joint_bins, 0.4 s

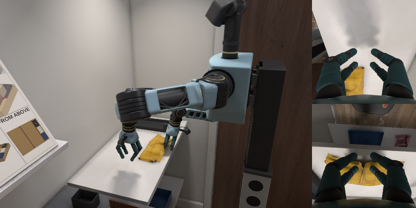R joints -6 7 -42 117 -6 -99 -56, 331 -46 34, 21 1 -98, -13 99 -2, 28, tips 18 -22 131, 19 22 131, -19 22 131, -19 -22 131. L joints 93 49 -118 110 -102 63 66, 440 201 100, 7 0 -100, 100 4 7, 31, tips 18 23 131, 19 -24 131, -19 -23 131, -19 23 131. Torso joints 790. Base. Camera -37 970 702, 37 -85 -37, -92 -39 -3

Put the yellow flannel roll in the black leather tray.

145 126 130 134 140 107 105 200 128 112 128 128 143 128 128 144 128 128 112 128 128 128 128 128 128 128 128 70 128 128 128 128 128 128 128 128 128 128 128 128 128 128 128 128
